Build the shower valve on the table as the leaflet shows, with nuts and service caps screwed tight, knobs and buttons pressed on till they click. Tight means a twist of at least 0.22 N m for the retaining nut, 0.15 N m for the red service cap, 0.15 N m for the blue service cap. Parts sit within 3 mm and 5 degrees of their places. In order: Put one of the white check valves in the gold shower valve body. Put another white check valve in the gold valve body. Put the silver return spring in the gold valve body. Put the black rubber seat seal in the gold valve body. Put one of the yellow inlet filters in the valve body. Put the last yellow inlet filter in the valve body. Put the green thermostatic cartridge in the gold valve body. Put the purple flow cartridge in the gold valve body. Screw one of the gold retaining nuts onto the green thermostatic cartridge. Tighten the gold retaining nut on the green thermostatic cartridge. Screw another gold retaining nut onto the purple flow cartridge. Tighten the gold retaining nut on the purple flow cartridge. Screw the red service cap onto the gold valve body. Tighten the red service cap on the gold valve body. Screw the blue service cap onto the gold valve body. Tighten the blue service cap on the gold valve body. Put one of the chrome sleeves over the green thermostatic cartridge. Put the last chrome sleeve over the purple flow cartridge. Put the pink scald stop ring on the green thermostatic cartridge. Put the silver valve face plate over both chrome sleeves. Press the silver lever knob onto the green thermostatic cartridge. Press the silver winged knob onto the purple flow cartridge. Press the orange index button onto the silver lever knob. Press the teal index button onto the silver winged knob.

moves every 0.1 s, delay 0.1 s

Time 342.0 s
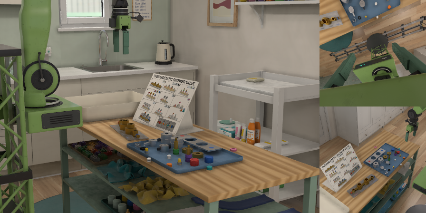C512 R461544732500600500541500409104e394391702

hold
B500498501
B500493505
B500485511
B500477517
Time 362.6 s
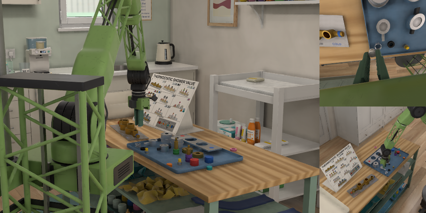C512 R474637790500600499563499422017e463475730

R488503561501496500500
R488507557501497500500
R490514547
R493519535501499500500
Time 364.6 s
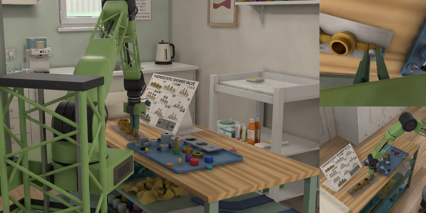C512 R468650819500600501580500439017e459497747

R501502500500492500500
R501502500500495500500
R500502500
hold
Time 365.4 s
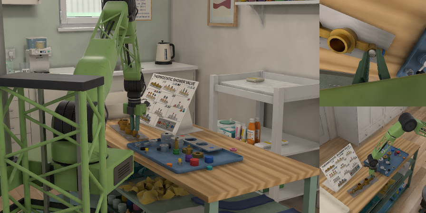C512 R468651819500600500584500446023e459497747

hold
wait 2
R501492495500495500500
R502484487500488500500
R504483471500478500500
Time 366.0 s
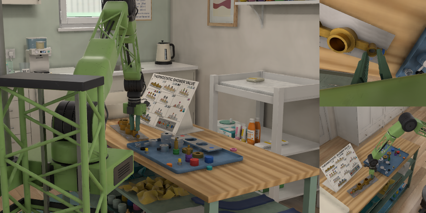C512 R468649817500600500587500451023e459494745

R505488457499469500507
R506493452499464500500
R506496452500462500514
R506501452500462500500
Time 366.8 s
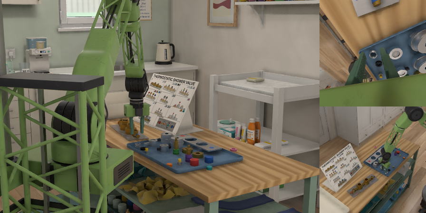C512 R473647781500600501590500543038e465479733

R500514492499494500500
R500509499
R500503500500500500500
R500500500
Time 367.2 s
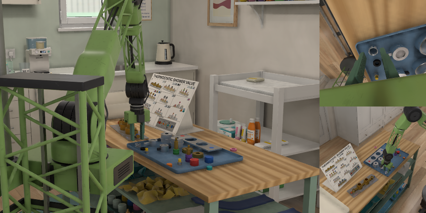C512 R474652777500600500586500551038e466481735

hold
hold
hold
R501503499500494500500
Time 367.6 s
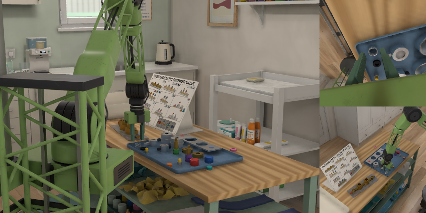C512 R474652777500600500586500551038e466481735

R502508498500489500500
R501511498500490500500
R500512499500493500500
R500510500
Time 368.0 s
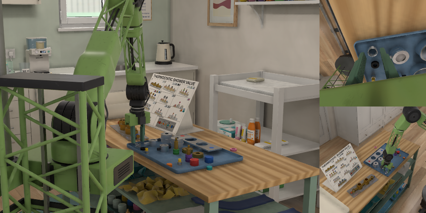C512 R474655777500600500579500562038e466484737

R501507500
hold
R500501500
R500500500500500500480
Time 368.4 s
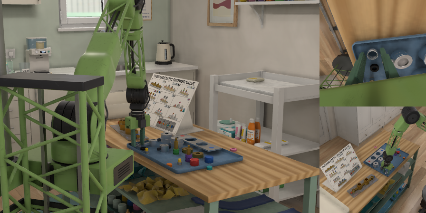C512 R474658777500600500578500563038e467486738

hold
hold
hold
hold
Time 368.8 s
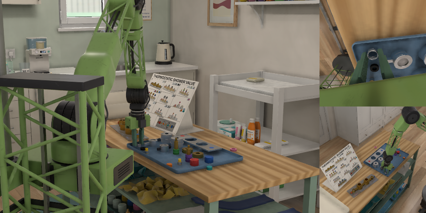C512 R474658777500600500578500563026e467486738

hold
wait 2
R499488502
R498476507
R494470523500498500500
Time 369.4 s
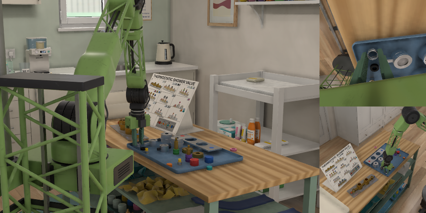C512 R474654778500600500578500563026e466482736

R490474540500497500500
R487479552500497500500
R486483556500497500500
R486487558500497500500
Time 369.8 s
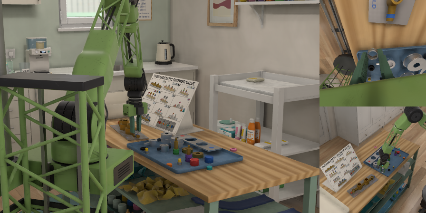C512 R469643795500600500575500566026e460482737

R485489558501496500500
R485490558501496500500
R485490558501496500500
R485490558501496500500
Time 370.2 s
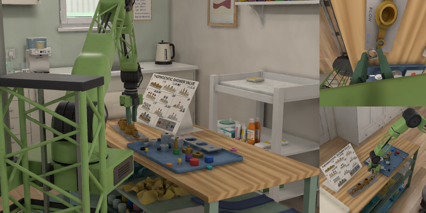C512 R463638820500600499571501570026e454491744

R486490558501497500500
R486494557501497500500
R486498554501497500500
R489505545501498500500
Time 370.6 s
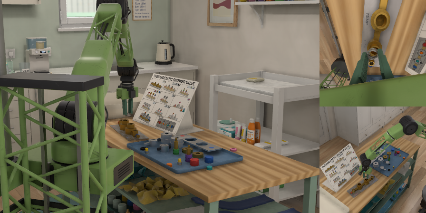C512 R456635845500600500567500574026e449506753

R492513534501498500500
R495518519
R498516507
R500509501
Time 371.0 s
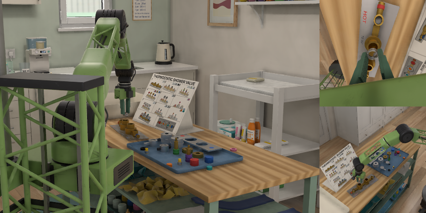C512 R453640857500600500566500575026e448517758

R500503500500500500500
hold
R500500500
hold
R500504500
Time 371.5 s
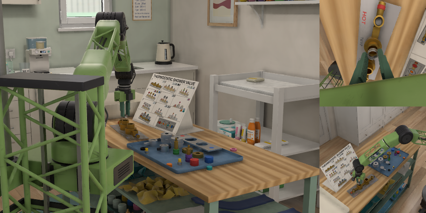C512 R453642857500600500566500575026e448518759

R500507500
R500508500
R500506500
R500504500500504500500
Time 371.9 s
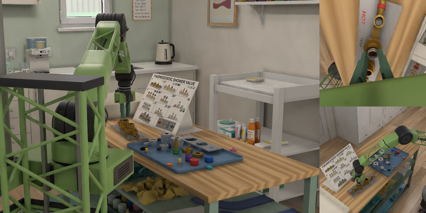C512 R453644857500600500566500575026e448520759

R500503500500508500500
R500502500500510500500
R500501500500510500500
R500502500500510500500
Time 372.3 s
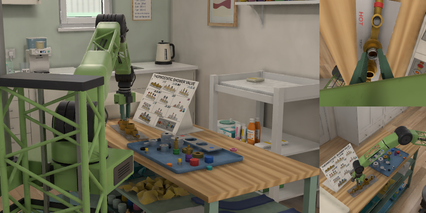C512 R453645857500600500574500567026e448520760

R500502499500510500500
R500503500500508500500
R500503500500505500500
hold
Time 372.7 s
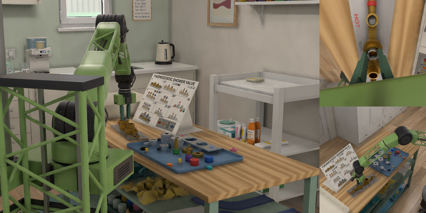C512 R453646857500600500582500557026e448521760

R500500500500501500500
hold
hold
R500501500500500500510
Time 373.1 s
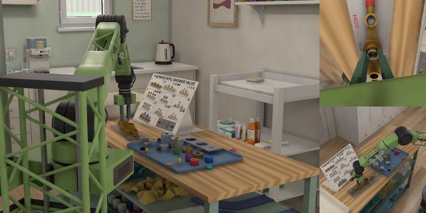C512 R453646857500600500583500556026e448521760

R500500500500500500507
R500500500
hold
hold
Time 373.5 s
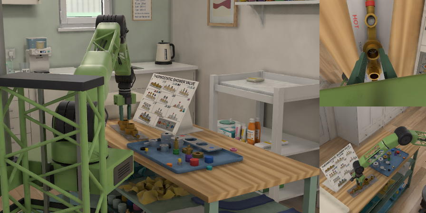C512 R453647857500600500583500556033e448521760

hold
R501490496500501500500
R503480488500502500500
R508477471500503500500
R513484456500505500503
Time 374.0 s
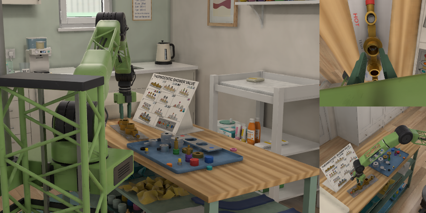C512 R454641854500600500584500554033e449512756

R516492446500506500500
R517498443500506500503
R517502443499507500500
R517503443499507500500
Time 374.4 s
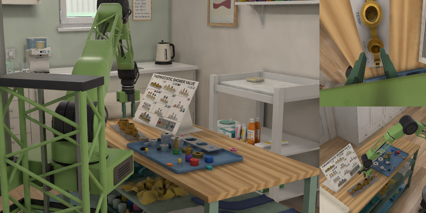C512 R461639830500600501589499547037e454494746

R517503443499507500500
R517503443499508500500
R517503443499508500500
R517504442499508500500
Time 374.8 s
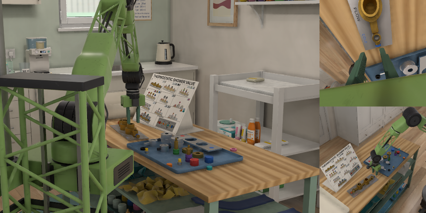C512 R468640806500600501593499536037e460482737

R517504442499507500500
R516505444499507500500
R516508446500506500500
R515512450500506500500
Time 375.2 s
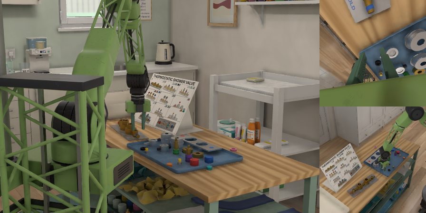C512 R476642781500600501597500526037e467475730

R512517460499505500500
R508521473499503500500
R505521485499502500500
R502517494
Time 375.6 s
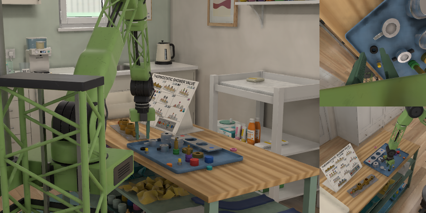C512 R481650766500600500598500520037e472478731

R500510499
hold
hold
hold
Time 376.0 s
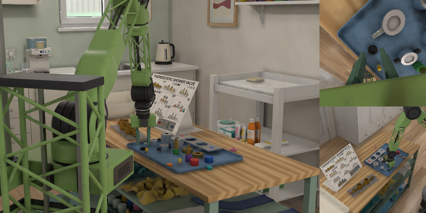C512 R481653765500600500598500519037e473480732

R500507501
R500513501
R500514501
R500509500
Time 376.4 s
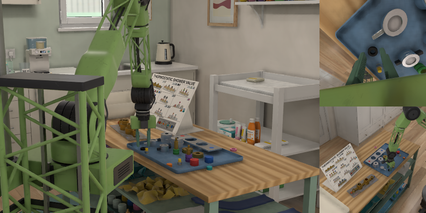C512 R481657766500600500598500519037e473483735

R500505500
hold
hold
R500499500500500500484
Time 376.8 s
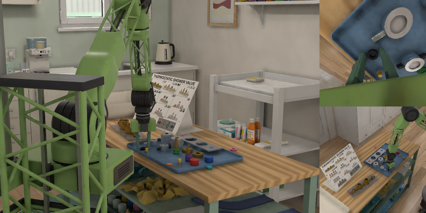C512 R481659766500600500598500519037e473484736

hold
hold
hold
hold
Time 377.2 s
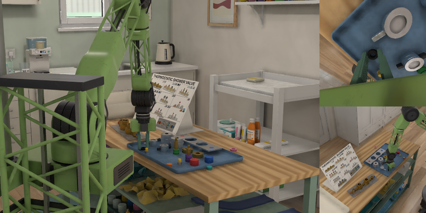C512 R481659766500600500598500519023e473484735

hold
R499487502
R498474506500501500500
R494466522500503500500
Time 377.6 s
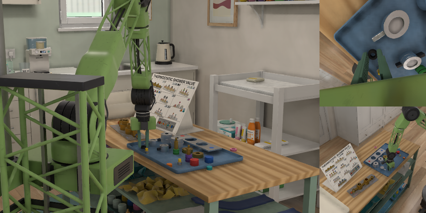C512 R480653767500600500598500519023e472480733

R490468540500505500500
R486475552500506500500
R485481558500507500500
R484487560500507500500
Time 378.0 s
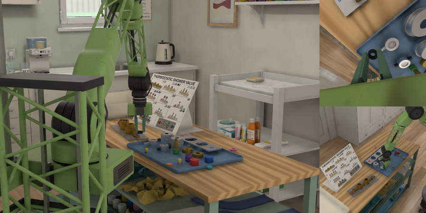C512 R475642787500600500600500510023e464478732

R484490560500507500500
R484491561501507500500
R485491561501507500500
R484493559501507500500
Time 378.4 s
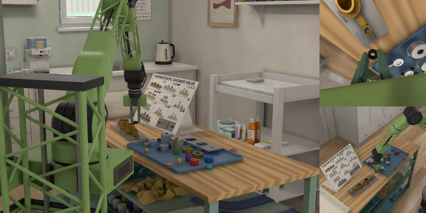C512 R468637813500600499600500499023e458486740

R485497557501506500500
R487505549501505500500
R490511538501504500500
R495515522
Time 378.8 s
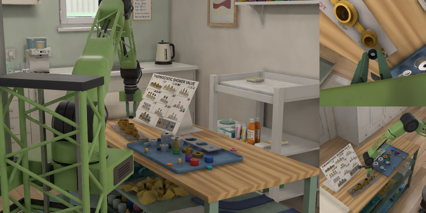C512 R462638835500600500600500491023e454498748

R499517509
R500510501
R500504500
hold
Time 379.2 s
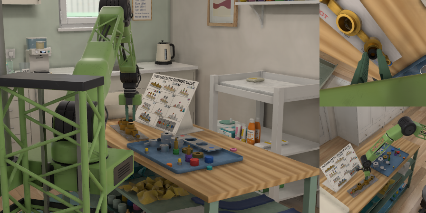C512 R462643837500600500600500491023e453503751

R500500500
hold
R500503500
R500507500
R500508500
